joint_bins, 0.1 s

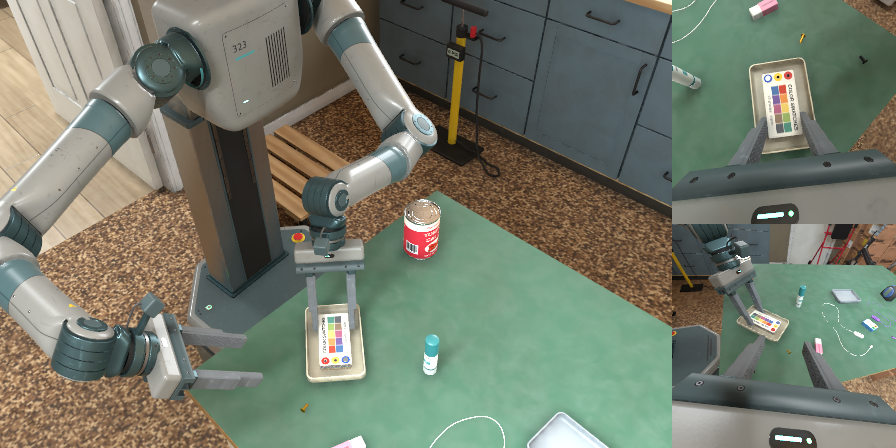R joints 40 75 -32 83 -55 76 -70, 593 -495 169, 31 72 -62, 92 -39 1, 70. L joints 60 -10 -73 84 -138 87 38, 571 -273 23, 29 -31 -91, -70 -71 2, 59. Torso joints 662. Camera 1122 -782 1019, -51 50 -70, 73 68 -6

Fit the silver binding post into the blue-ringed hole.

128 128 128 128 128 128 128 140 128 128 128 128 128 128 128 138 128
